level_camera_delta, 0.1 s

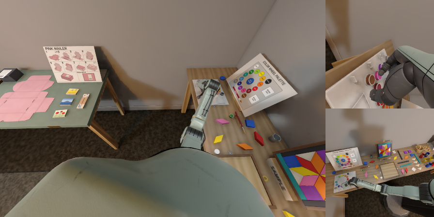R 341 708 653, 43 89 16, -33 -1 94, 27, tips 20 24 148, 19 88 150, 8 53 83, -13 49 75. Base. Camera 765, 0 82 57, 100 0 0

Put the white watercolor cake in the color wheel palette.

R500486463498516505499t500500500i500499500m499500502r500499504 B500500500
